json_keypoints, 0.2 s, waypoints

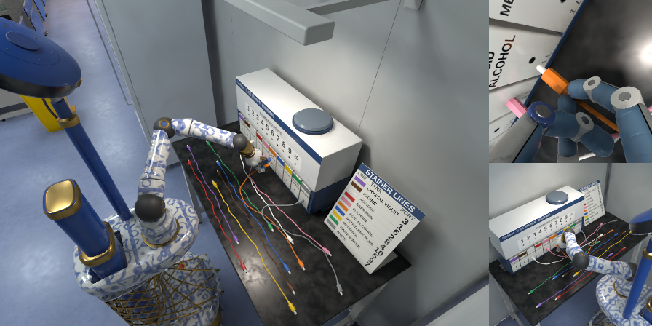R 623 96 894, 49 2 -87, -87 -3 -49, 14, tips 0 28 100, 9 1 143, -8 0 144. Base. Camera 114 -739 1892, 31 64 -70, 88 -47 -3
{"arm": {"points": [564.9, 94.1, 999.3, 638.0, 96.6, 902.6, 608.2, 95.5, 886.1], "thumb": [0.0, 28.2, 100.4], "index": [8.8, 0.9, 143.5], "middle": [-8.1, 0.2, 143.9]}, "base": [0.0, 0.0, 0.000]}

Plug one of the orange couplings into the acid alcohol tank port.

{"arm": {"points": [576.7, 94.8, 1002.1, 647.0, 97.1, 903.6, 619.0, 96.2, 888.7], "thumb": [0.0, 28.1, 100.4], "index": [-6.2, -0.9, 135.4], "middle": [6.6, -0.8, 135.7]}, "base": [0.3, 0.3, -0.001]}
